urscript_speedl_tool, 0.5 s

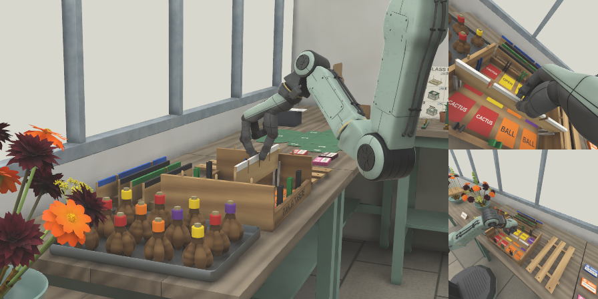R 93 325 1571, -2 100 0, -92 -2 39, 1, tips 20 45 148, 31 64 150, 8 65 150, -14 51 67. Base. Camera 467, 0 20 98, 100 -1 0

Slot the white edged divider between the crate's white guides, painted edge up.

speedl(in_tool([-0.001, 0.000, 0.053, 0.00, 0.00, 0.00]), a=5)
rq_move(255)
set_thumb([0.000, 0.000, 0.000])
set_index([0.000, 0.000, 0.000])
set_middle([0.000, 0.000, 0.000])
set_ring([0.000, 0.000, 0.000])
set_base([0.000, 0.000, 0.000])
